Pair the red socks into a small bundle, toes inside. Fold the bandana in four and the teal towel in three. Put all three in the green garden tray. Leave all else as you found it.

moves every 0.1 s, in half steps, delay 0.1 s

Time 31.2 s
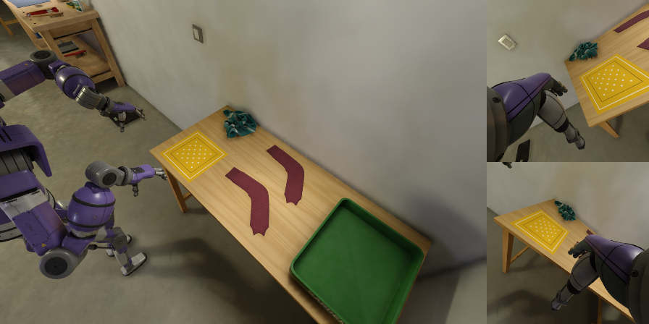C552 R412691367500600500563500577096t515488623i521606624m504606625r487607622e368686296 L373685448500600500437500423096t515512623i521394624m504394625r487393622e296628473

hold
B501499499
B503496496
B507492493
B511488489
B514484486
B517480482
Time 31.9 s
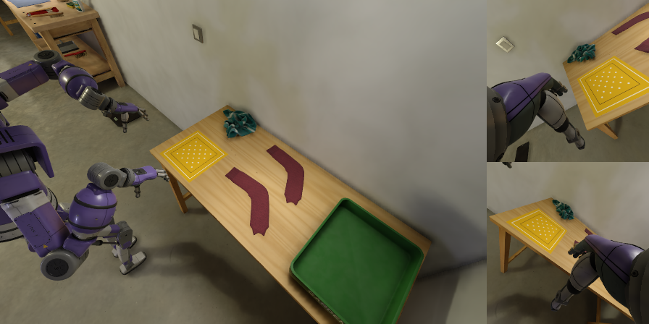C552 R416691365500600500565500576096t515488623i521606624m504606625r487607622e371686295 L378685446500600500435500424096t515512623i521394624m504394625r487393622e302628473

B520476479
B523473475
B526470473
B528467471
B530464468
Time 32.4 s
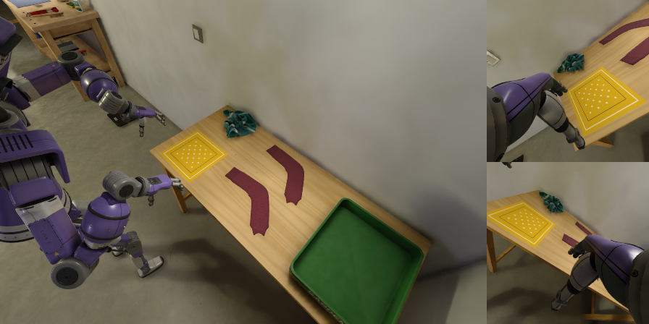C552 R432691356500600500571500571096t515488623i521606624m504606625r487607622e382686289 L401685439500600500429500429096t515512623i521394624m504394625r487393622e328628472

B531463467
B532462466
B533460465
B533459464
B534458463
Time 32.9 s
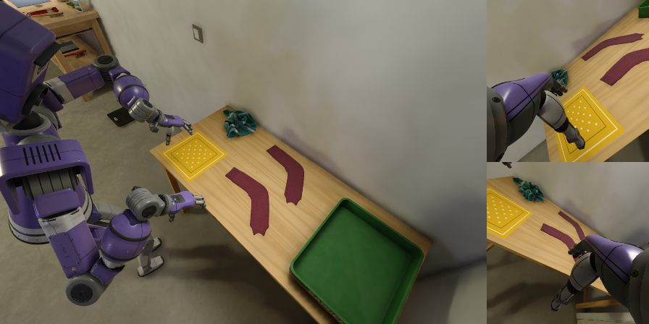C552 R458691337500600500580500560096t515488623i521606624m504606625r487607622e401686276 L439685424500600500420500439096t515512623i521394624m504394625r487393622e375628465

B534459464
B534460464
B533461465
B531462466
B530464468
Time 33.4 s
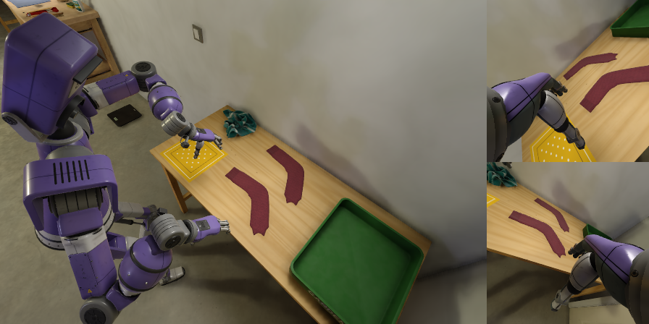C552 R479691317500600500586500551096t515488623i521606624m504606625r487607622e413686265 L471685406500600500414500449096t515512623i521394624m504394625r487393622e407628456

B528466470
B526469473
B523473475
B521476478
B518479481
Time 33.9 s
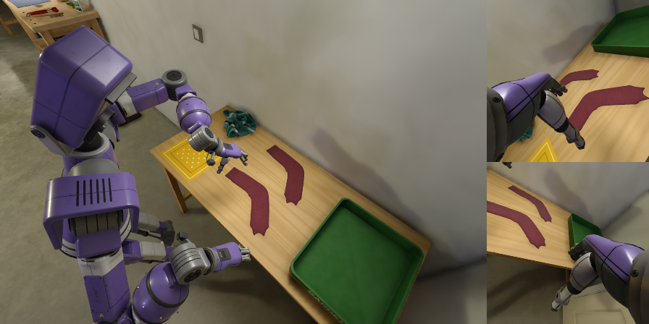C552 R496691297500600500591500541096t515488623i521606624m504606625r487607622e424686252 L497685386500600500409500459096t515512623i521394624m504394625r487393622e439628443

B515482484
B511487488
B508491492
B504496496
hold
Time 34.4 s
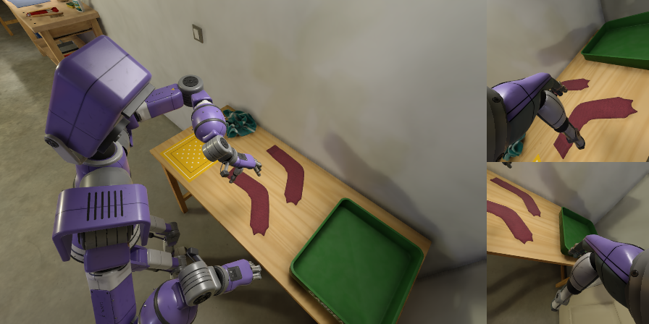C552 R503691286500600500593500536096t515488623i521606624m504606625r487607622e429686246 L509685375500600500407500464096t515512623i521394624m504394625r487393622e454628435

hold
hold
hold
hold
R541494521500504500500 L507488526500496500500r500504500
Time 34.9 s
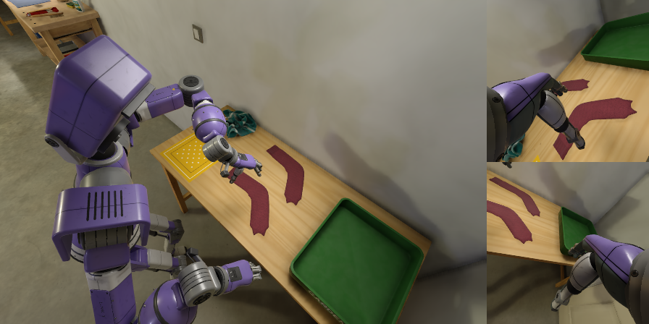C552 R503691286500600500593500536096t515488623i521606624m504606625r487607622e430686245 L509685375500600500407500464096t515512623i521394624m504394625r487393622e454628435

R580488541500508500500 L511474553500492500500t500492502i500504501m500502500
R600484551500510500500 L515468566500490500500t500498501i500502501r500502500
R601484552500512500500e614474518 L515468566500488500500t500492502i500506502m500505500r500501500
R599484548501512498500e609478533 L516466565500488500500t500501500i500501500m500502500
R596484549501510498500e599482544 L515468564500490500500
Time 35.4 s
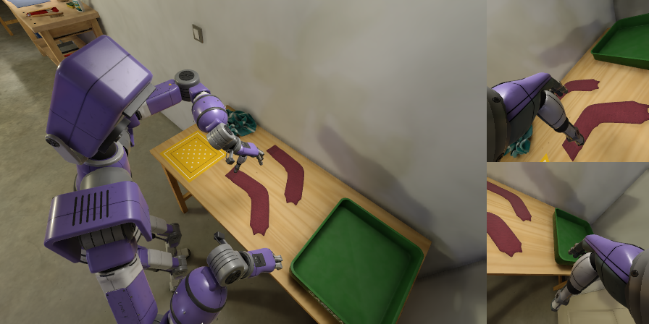C552 R521688296499600500596501529096t515488623i521606624m504606625r487607622e452681246 L511679387500600500409500458096t515508624i521397625m504396625r488397622e449626442

R595484551501510498500e592484556 L513470563500490500500
R595480556501510498500t500502501i500498501m500497500r500497500 L515466564500490500500
R584478564501512498500t500504501m500499500r500496500 L515470562500490500500
R568472573501514498500t500513503i500493502m500496500 L515472559500490500500
R547466583501516498500t500503501i500498501m500499500 L513472554500492500500e482482513
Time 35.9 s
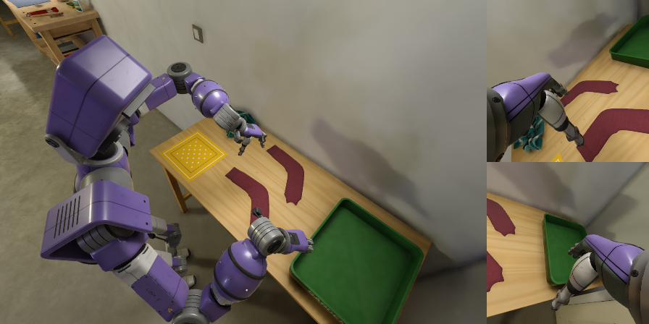C552 R545683309499600500598501520096t515490624i521604625m504605625r488604622e476676262 L515670404500600500414500449094t515509624i521403627m504397625r488397622e442622448

R531460592501518498500t500499500m500498500 L511474553500492500500
R520458598499518497500 L508476549500492500500
R513456601499518497500 L509476548500492500500
R509456601500518500500 L510476546502492501500
R508454603500518500500 L512476547502492501500
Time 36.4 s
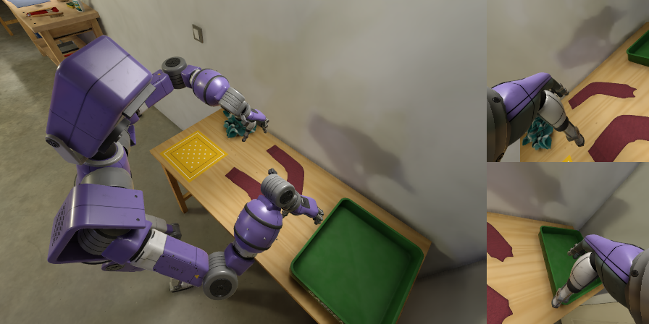C552 R553673333500600500600500504095t515492624i521602625m504603625r487603622e491670286 L518664417500600499418500443094t515509624i521403627m504397625r488397622e438619451

R510452604500520500500 L511476548501492498500
R511454602501520498500 L511476548501492498500
R509456601501518498500e517436590 L509476548500492500500
R509456601500518500500e514416577 L510478546500492500500
R510454599500518500500e512402573 L512478547500492500500
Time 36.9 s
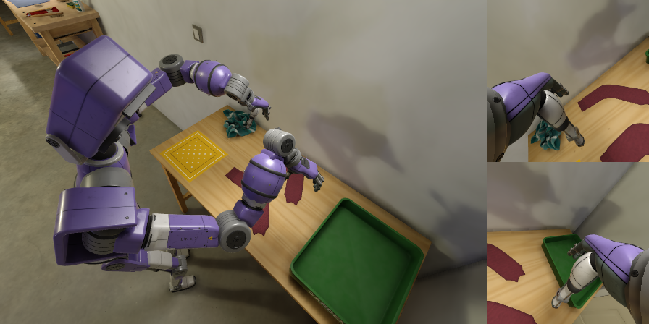C552 R555661360500600500599500486095t515492624i521602625m504603625r487603622e498657312 L520657430500600500422500437094t515509624i521403627m504397625r488397622e436617452

R510456595501518498500e499404576 L510478546500492500500
R506474559 L505486530
hold
R501504498
hold
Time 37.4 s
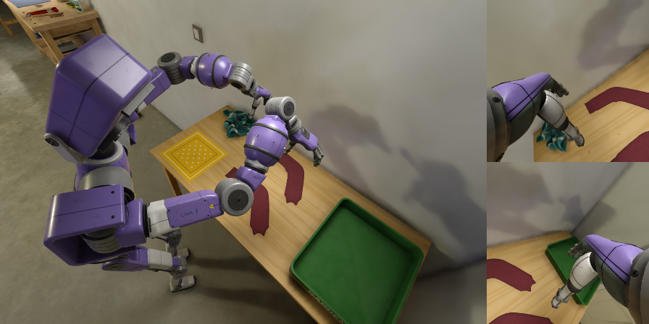C552 R557653379500600499597500475095t515492624i521602625m504603625r487603622e498639327 L522653439500600499425499433094t515509624i521403627m504397625r488397622e435616453

hold
R499500502
R499500502 L499500502
R501500503
R501500503500502500500
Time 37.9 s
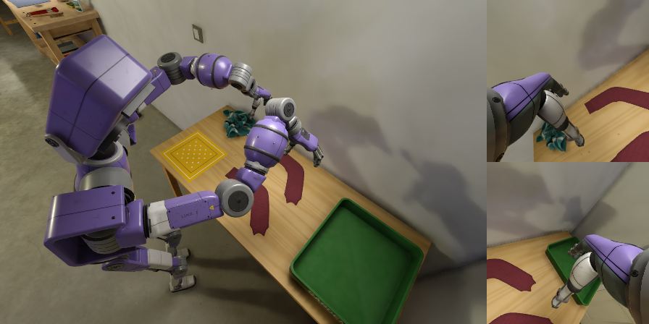C552 R557653379500600500597500475095t515492624i521602625m504603625r487603622e498639327 L522653439500600500425500433094t515509624i521403627m504397625r488397622e435616453

hold
hold
hold
R500504500 L500506500
R500516500499500502500e503520504 L502516501e507524504
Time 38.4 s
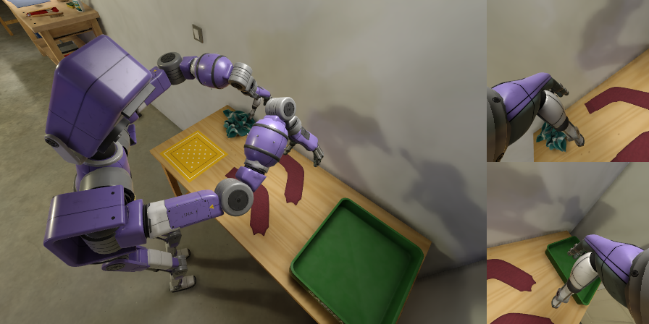C552 R557653379500600500597500475095t515492624i521602625m504603625r487603622e498639327 L522653439500600500425500433094t515509624i521403627m504397625r488397622e435616453

R502530501e508540506 L502528501499500502500e512550508
R502542501e512558508 L502540501e517568511
R502540501500500500500e513562509 L502542501e516574513
R500546500e513566509 L500546500e515578510
R498554499e515568501 L500556500e515584510
